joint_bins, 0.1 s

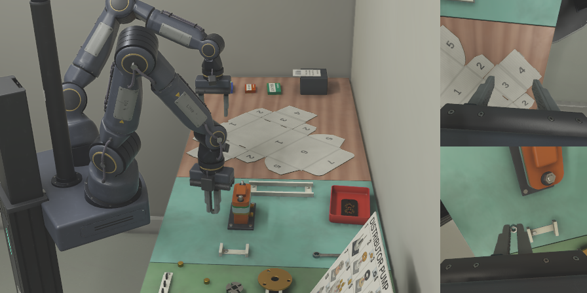R joints 49 7 20 133 -37 35 -43, 271 -348 956, 0 0 -100, 68 -73 0, 11. L joints -10 42 22 86 -35 69 -80, 490 42 1043, 0 0 -100, -82 57 0, 65. Torso joints 579. Base. Camera -436 -1711 1911, 42 79 -45, 87 -49 -3

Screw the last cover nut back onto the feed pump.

124 129 135 123 129 135 97 0 128 128 128 128 128 128 128 151 128 128 128 128
